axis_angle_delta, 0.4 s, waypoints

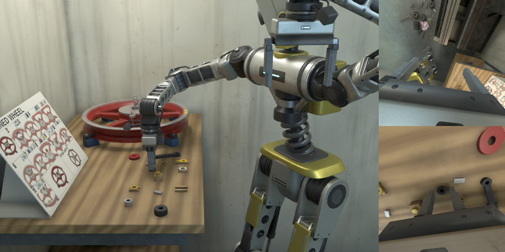R 403 -271 24, 0 0 -100, -50 -86 0, 38. L 340 350 433, 0 0 -100, 89 -46 0, 110. Base. Camera 930 961 616, -46 -83 -32, -87 49 -1

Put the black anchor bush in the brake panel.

right position: 0.1 -0.1 -0.9; rotation: -0.24 -0.97 0.07 0.1
base: 0.0 0.0 0.0
